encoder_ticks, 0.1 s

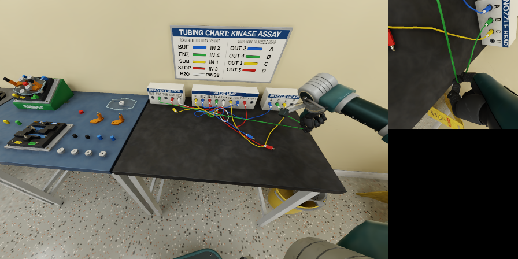R joints 113 88 -114 98 -123 96 -165, 378 -577 121, -62 -40 -68, 78 -41 -47, 0, tips 33 78 94, 28 109 121, 5 40 64, -10 37 59, -22 37 54. Torso joints 665. Base. Head -14 46. Camera 133 -23 537, 67 -17 -72, -24 -97 0
3332,3046,752,3165,647,3139,167,0,33,78,94,28,109,121,5,40,64,-10,37,59,-22,37,54,665,0,0,2048,1888,2572

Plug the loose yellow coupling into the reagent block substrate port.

3329,3047,751,3155,640,3145,171,0,33,79,95,22,103,124,5,40,64,-10,38,59,-22,37,54,665,0,0,2048,1887,2571
